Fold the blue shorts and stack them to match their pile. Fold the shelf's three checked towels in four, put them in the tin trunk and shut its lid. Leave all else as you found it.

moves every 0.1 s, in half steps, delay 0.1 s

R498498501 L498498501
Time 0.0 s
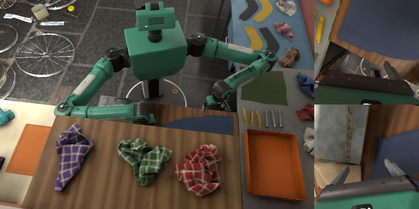C563 R476784357500600500598500521110e385741364 L577791390500600501402501480110e651749444

L498490501497502499500
L497474502493506500500
L495456503487512502500
L493440505482518502500
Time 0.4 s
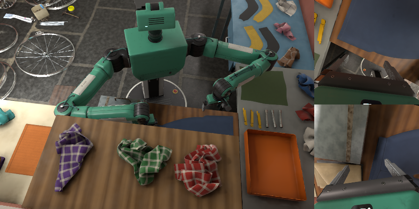C563 R476784357499600500598500521110e385740364 L576788390500600497401500483110e651748444

L493430505477522501500
L492428503477520501500
L492428503478520503500
L492428503479522502500
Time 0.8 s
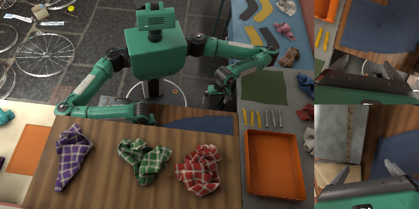C563 R476783357499600500598500521110e385740364 L575773391497598481400496498110e652744449

L491430504479522502500
L491428504478520503500e505482521
L491428504478520503500e502478521
L491428504477520501500
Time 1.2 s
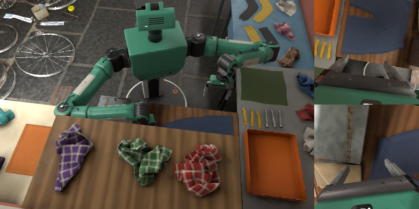C563 R476784357499600500598500521110e385741364 L574758391491594467401495515110e653740453

L491428504477520501500
L491426504479520502500
L491432504479520502500
L491440504482518502500
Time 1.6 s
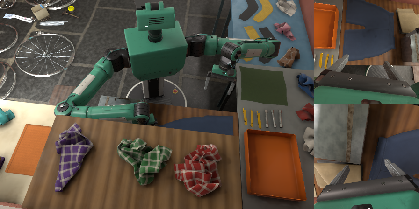C563 R476783357499600500598500521110e385740364 L572743391483587454405498530110e653737456

L493452505487514502500
L495462503488510501500
L497478502493506500500
L497490502
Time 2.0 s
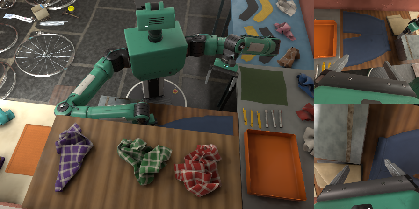C563 R476784357499600500598500521110e385740364 L571734392478582447408500539110e653736458

hold
hold
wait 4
L498498504
hold
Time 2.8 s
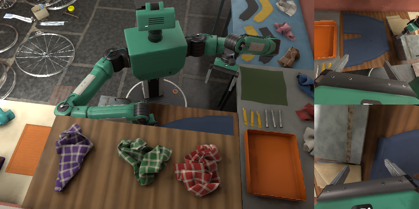C563 R476783357499600500598500521110e385740364 L571733392477582447408500540110e653735458

hold
L498498501500498500500
L500502500501494502500
L503506501504486502500
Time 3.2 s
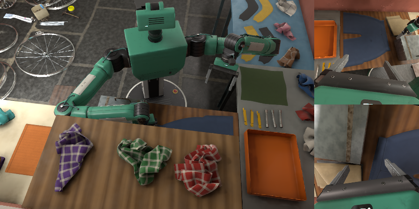C563 R476783357499600500598500521110e385740364 L571733392478582447408500539110e653735458

L508508502507476503500
L510510500508470502500
L510514500509468503500
L510514500509468503500
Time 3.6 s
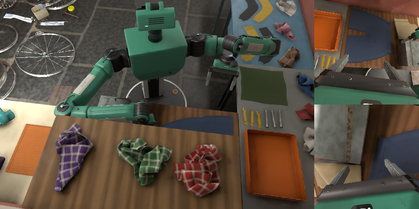C563 R476783357499600500598500521110e385740364 L573736391486584448402497521110e653734456

L510514500509468503500
L511514502509468503500e495490489
L511514502509468503500e493486490
L511512502509466503500e494490485
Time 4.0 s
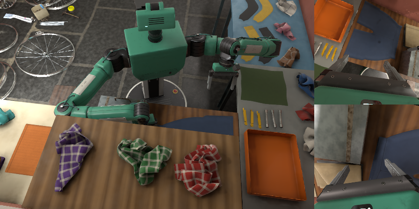C563 R476784357499600500598500521110e385741364 L575739391496588452400493497110e652733454

L509512503509466503500
L508514502509468503500
L508514502509468503500
L511514502511468502500
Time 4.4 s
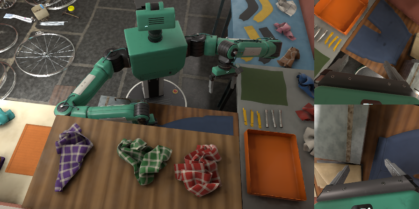C563 R476784357499600500598500521110e385740364 L578742391505591459404492472110e651731451

L511512502509468503500
L509512503509468503500e494488492
L508514504509468503500e496478501
L508512504509468503500e496474505
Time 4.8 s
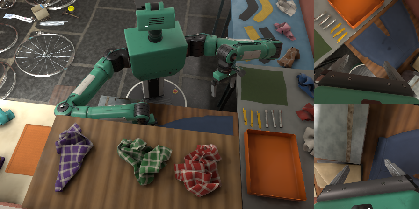C563 R476784357499600500598500521110e385741364 L580746391512594468414493449110e650730448

L509512503509468503500e495476503
L508514502509468503500e495486496
L508514502509468503500e495486496
L508512504509468503500e494482499
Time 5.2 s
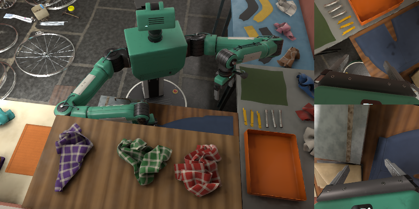C563 R476784357499600500598500521110e385740364 L582749392516596478430496429110e649725449

R499498503 L506510505507470503500e497488499
L505510504507474503500e497494495
L504506502506482501500e497494495
L503504501506488501500
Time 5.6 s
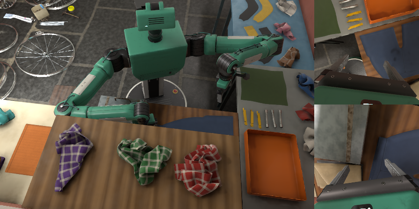C563 R476784357499600500598500521110e385740364 L584752392518598487446499416110e649722449

hold
L499500503500498500500
hold
hold
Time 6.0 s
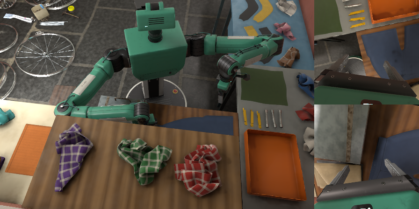C563 R476784357499600500598500521110e385740364 L584752392518598490449500414110e648722449

B500501499
B501507493
B504519482
B508533469
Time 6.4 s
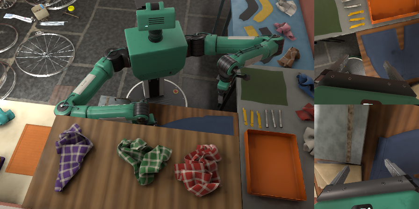C563 R475784357500600500598500520110e385740365 L584752391518598489448500415110e649722448

B511545458
B513553449
B514558444
B515560442
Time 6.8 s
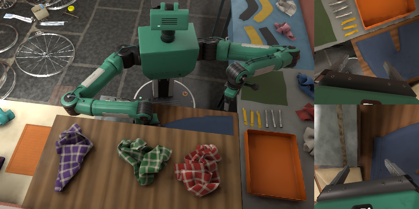C563 R480784359499600500600501507110e390741377 L593752378516598487437500422110e662722428

B514558444
B513553449
B511545456
B508535466
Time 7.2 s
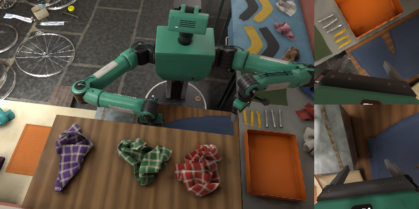C563 R486783361499600500600501490110e400741393 L600752361514598485426500433110e676722399

L495496503 B504521479
B502508492
hold
hold
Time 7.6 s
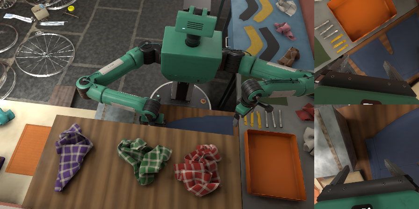C563 R487783361499600500599501485110e404741400 L601752356513598484422500437110e681721386

hold
hold
hold
hold
